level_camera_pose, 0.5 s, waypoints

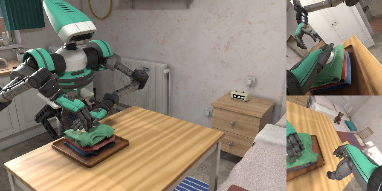R -256 431 886, 0 100 0, 100 0 3, 63, tips 15 8 124, 21 86 125, 4 86 125, -12 86 122, -28 88 109. L -272 571 1082, -24 87 -43, 40 49 78, 29, tips 53 -105 74, 27 -144 97, 5 -153 102, -18 -147 93, -40 -122 87. Base. Camera 604, -1 33 94, 100 2 0
R436608471500600500600500503063t500500500i500500500m500500500r500500500l500500500 L432643520476587457540549578029t500500500i500500500m500500500r500500500l500500500 B500500500

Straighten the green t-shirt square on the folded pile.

R436608472i499500500 L437628522483591462533541585030t502501500r500502504l500497497
